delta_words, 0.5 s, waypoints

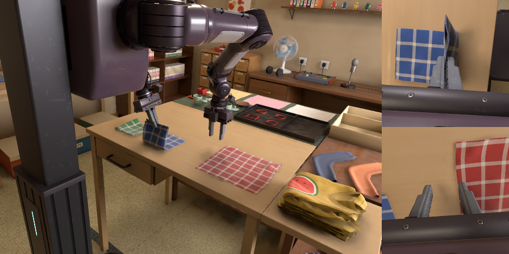R 139 486 1068, 3 100 4, 79 0 -61, 41. L -119 454 1068, 37 92 -16, -61 11 -78, 3. Base. Camera 1332, 2 39 92, 100 -6 0

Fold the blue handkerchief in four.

R right 0 L right 23 down 20 away 29 tipnear 12 tipleft 11 close 3 B500500500
